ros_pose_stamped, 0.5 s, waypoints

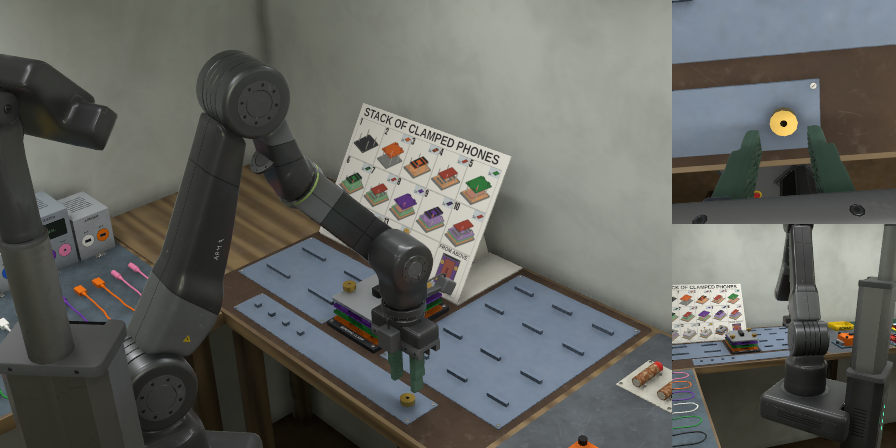R 269 -354 55, 0 0 -100, -66 -75 0, 36. Camera -1004 -496 1038, 87 16 -47, 15 -99 -7
pose: {position: {x: 0.2687, y: -0.3545, z: 0.0555}, orientation: {x: 0.936, y: -0.352, z: 0.000, w: 0.000}}
gripper: {position: 0.0358}

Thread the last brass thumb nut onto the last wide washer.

pose: {position: {x: 0.2694, y: -0.3546, z: 0.0151}, orientation: {x: 0.936, y: -0.352, z: -0.001, w: 0.000}}
